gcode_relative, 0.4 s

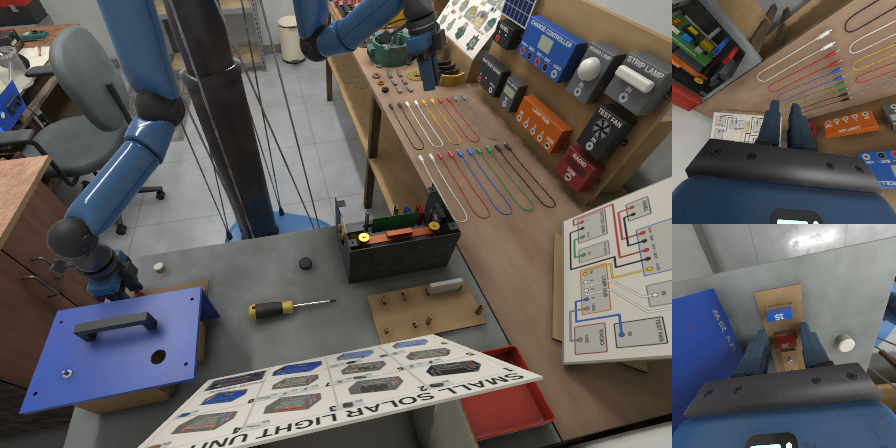R 220 -530 33, 0 0 -100, -81 58 0, 44. L 455 282 317, 37 7 -93, -17 99 0, 16. Base. Camera 825 -475 726, -44 47 -76, 74 67 -1

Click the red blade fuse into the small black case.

T1 G91 G1 X0.0 Y0.0 Z0.0 A0.0 B0.0 C0.0 S0.1
